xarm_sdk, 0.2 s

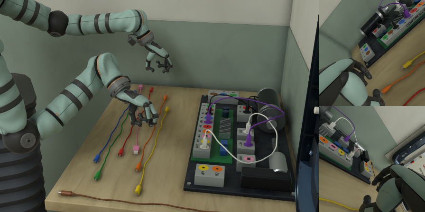R 429 -272 938, 11 -27 -96, 51 -81 28, 16, tips 14 20 91, 14 59 92, 5 36 62. L 608 105 949, -7 2 -100, -92 40 7, 15, tips 14 -20 91, 14 -60 91, 6 -36 62. Base. Camera 69 -1314 1484, 33 86 -40, 93 -35 1
right.set_servo_cartesian([428.7, -272.3, 937.8, 163.5, 2.7, 31.5])
right.set_gripper_position(164)
right.move_thumb(14.1, 19.8, 90.6)
right.move_index(13.9, 59.5, 92.0)
right.move_middle(5.3, 36.4, 62.3)
left.set_servo_cartesian([607.6, 105.1, 949.1, 175.8, -0.8, -113.3])
left.set_gripper_position(162)
left.move_thumb(14.4, -19.9, 90.6)
left.move_index(14.4, -59.5, 91.4)
left.move_middle(5.7, -36.2, 61.8)
base.move(0.0, 0.0, 0.0)

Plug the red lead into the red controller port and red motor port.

right.set_servo_cartesian([409.0, -254.0, 926.4, 166.3, 9.2, 37.9])
right.set_gripper_position(166)
right.move_thumb(13.3, 19.2, 90.6)
right.move_index(13.7, 59.5, 91.9)
right.move_middle(5.4, 36.4, 62.4)
left.set_servo_cartesian([612.8, 139.6, 934.0, 177.0, 5.7, -114.7])
left.set_gripper_position(161)
left.move_thumb(14.4, -19.6, 90.6)
left.move_index(14.4, -59.6, 91.4)
left.move_middle(5.7, -36.2, 61.4)
base.move(-0.2, -0.1, 0.0)
